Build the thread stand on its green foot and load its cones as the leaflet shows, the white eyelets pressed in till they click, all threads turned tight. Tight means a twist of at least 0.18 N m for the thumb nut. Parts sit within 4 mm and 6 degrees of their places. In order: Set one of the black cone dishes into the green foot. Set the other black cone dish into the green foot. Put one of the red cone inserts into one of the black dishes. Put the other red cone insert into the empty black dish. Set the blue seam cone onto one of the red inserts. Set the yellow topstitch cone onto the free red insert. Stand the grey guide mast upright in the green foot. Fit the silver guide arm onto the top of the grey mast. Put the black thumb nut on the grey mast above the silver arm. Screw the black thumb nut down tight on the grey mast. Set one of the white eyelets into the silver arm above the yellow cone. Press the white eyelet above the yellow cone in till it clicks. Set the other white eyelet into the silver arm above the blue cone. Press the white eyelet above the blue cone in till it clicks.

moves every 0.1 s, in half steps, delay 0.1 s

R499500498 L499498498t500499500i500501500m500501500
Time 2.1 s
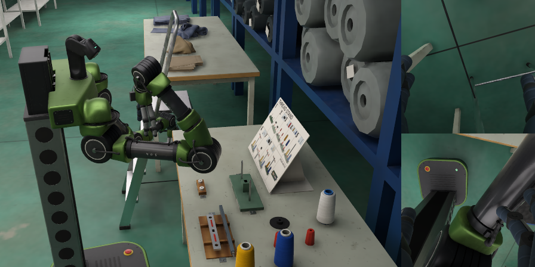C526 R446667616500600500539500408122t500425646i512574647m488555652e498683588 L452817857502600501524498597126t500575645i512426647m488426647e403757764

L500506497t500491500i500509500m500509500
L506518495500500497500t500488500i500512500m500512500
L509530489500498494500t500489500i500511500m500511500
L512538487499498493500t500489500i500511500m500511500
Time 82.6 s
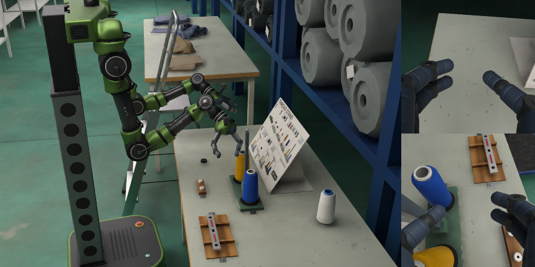C526 R520717649504568427400497492055t500463645i512536646m488535646e427717671 L539726789582557504505499400035t500527646i512474646m488474647e411714782

R435538395537500502500
R442538391535500504500
R448540389534500502500
R456542387534500502500
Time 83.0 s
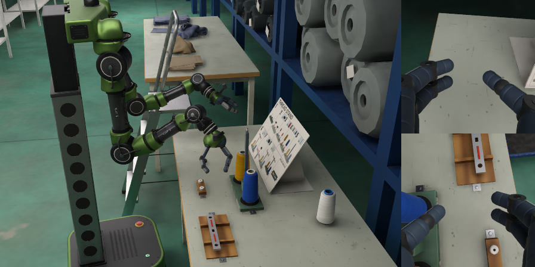C526 R508724630503583444400497491056t500463645i512536646m488536646e414718667 L539726790582557504505499400035t500527646i512474646m488474647e411714782

R462542384535498501500
R471542382535498501500
R478542378535500501500
R485544377534500502500
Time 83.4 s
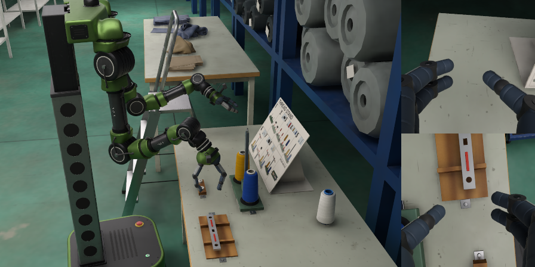C526 R502733610502593463401498490056t500463645i512536646m488536646e414718667 L539726790582557504505499400035t500527646i512474646m488474647e411714782

R495542376534500502500
R505544378535498501500
R515546383535498501500
R521548399533500501500
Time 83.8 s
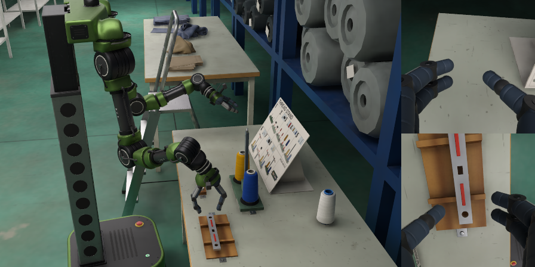C526 R502741589501599484401499489056t500463645i512536646m488536646e425717656 L539726789582557504505499400035t500527646i512474646m488474647e411714782

R522546422527500500500
R516532454517500501500
hold
hold
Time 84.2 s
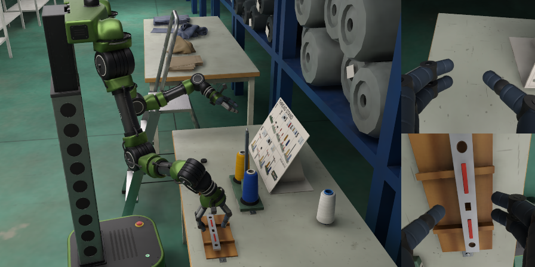C526 R505749576500600500401500489056t500463645i512536646m488536646e434712641 L539726789582557504505500400035t500527646i512474646m488474647e411714782

hold
hold
hold
hold
hold
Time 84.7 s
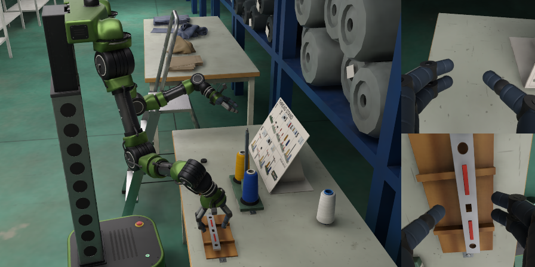C526 R505749576501600500401500489056t500463645i512536646m488536646e435712640 L539726789582557504505500400035t500527646i512474646m488474647e411714782

R498498504
hold
hold
hold
R499510498502500499500t500504500i500496500m500496500
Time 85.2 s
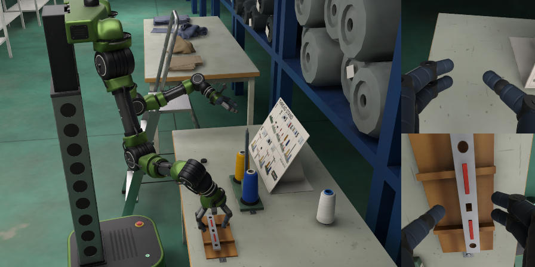C526 R505749577501600500401500489056t500463645i512536646m488536646e435712640 L539726789582557504505500400035t500527646i512474646m488474647e411714782

R499524498t500505500i500495500m500495500
R497532500t500505500i500495500m500495500
R498530501t500505500i500495500m500495500
R498522501t500505500i500495500m500495500
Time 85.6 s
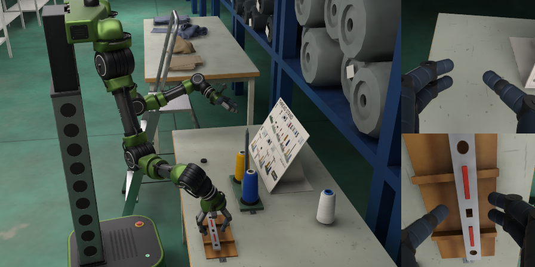C526 R506753576501600500401501489046t500468645i512531646m488531647e435712641 L539726789582557504505500400035t500527646i512474646m488474647e411714782

R498512501t500505500i500495500m500495500
Rt500505500i500495500m500495500
Rt500505500i500495500m500495500
Rt500505500i500495500m500495500
